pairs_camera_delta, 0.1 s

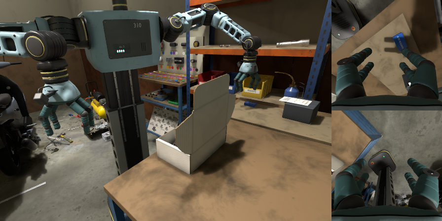R -273 47 513, 6 92 39, -100 7 0, 87, tips 19 -52 131, 19 52 132, -19 51 131, -19 -51 131. L 431 -123 954, 5 92 39, 97 -13 18, 62, tips 18 39 131, 19 -39 131, -19 -39 131, -19 39 131. Base. Camera 1257, -6 -92 -39

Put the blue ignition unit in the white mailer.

R: position x=+0 y=+0 z=+0 grip=-1 thumb thumb_x=+0 thumb_y=+0 thumb_z=+0 index index_x=+0 index_y=+0 index_z=+0 middle middle_x=+0 middle_y=+0 middle_z=+0 ring ring_x=+0 ring_y=+0 ring_z=+0 | L: position x=+25 y=+0 z=+17 rotation rx=-0.9 ry=-18.2 rz=-8.2 grip=+1 thumb thumb_x=+0 thumb_y=+0 thumb_z=+0 index index_x=+0 index_y=+0 index_z=+0 middle middle_x=+0 middle_y=+0 middle_z=+0 ring ring_x=+0 ring_y=+0 ring_z=+0 | base forward=+0 left=+0 turn_left=+0.0
